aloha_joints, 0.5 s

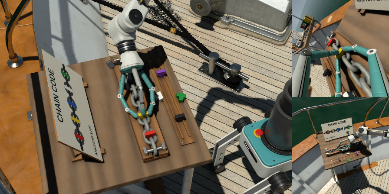R joints 91 46 -98 92 140 -41 110, 644 -16 872, 7 85 -52, -1 -52 -85, 21, tips 0 -12 195, 19 3 197, -20 3 197. Torso joints 285. Base. Camera 882 696 1928, -20 -58 -79, -94 35 -1
[1.590, 0.803, -1.707, 1.608, 2.444, -0.722, 1.916, 0.12, 0.000, -0.012, 0.195, 0.019, 0.003, 0.197, -0.020, 0.003, 0.197, 0.285, 0.000, 0.000, 0.000]

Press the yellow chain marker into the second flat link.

[1.545, 0.795, -1.697, 1.570, 2.443, -0.735, 1.877, 0.07, 0.000, 0.002, 0.190, -0.012, -0.006, 0.185, 0.011, -0.006, 0.185, 0.284, 0.000, 0.000, 0.000]
